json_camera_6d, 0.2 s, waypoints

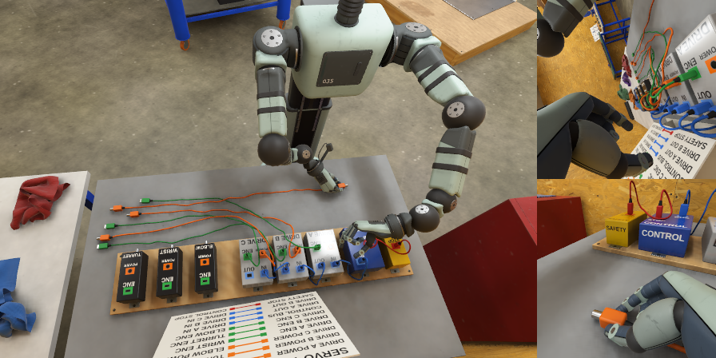R 273 27 1081, 70 22 68, 19 86 -47, 6, tips 13 26 105, 14 51 106, 6 37 55, -8 34 50. L 220 191 765, -53 83 16, 81 55 -18, 20, tips 12 -17 105, 12 -62 105, 5 -36 62, -8 -34 55. Base. Camera 1778, 4 -49 -87
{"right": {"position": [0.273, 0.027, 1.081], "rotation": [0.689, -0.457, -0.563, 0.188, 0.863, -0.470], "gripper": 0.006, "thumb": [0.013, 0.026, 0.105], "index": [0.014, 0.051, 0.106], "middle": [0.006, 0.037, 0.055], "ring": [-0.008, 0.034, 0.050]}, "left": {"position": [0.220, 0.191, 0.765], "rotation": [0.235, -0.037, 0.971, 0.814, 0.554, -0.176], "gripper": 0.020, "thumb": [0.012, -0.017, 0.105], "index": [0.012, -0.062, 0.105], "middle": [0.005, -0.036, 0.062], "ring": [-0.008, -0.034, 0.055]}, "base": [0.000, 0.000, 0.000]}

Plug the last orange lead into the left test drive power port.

{"right": {"position": [0.273, 0.027, 1.081], "rotation": [0.689, -0.457, -0.563, 0.188, 0.862, -0.470], "gripper": 0.000, "thumb": [0.014, 0.038, 0.101], "index": [0.015, 0.039, 0.102], "middle": [0.006, 0.037, 0.053], "ring": [-0.008, 0.035, 0.048]}, "left": {"position": [0.220, 0.191, 0.765], "rotation": [0.236, -0.038, 0.971, 0.814, 0.553, -0.176], "gripper": 0.020, "thumb": [0.012, -0.017, 0.105], "index": [0.012, -0.062, 0.105], "middle": [0.005, -0.036, 0.062], "ring": [-0.008, -0.034, 0.055]}, "base": [0.000, 0.000, 0.000]}
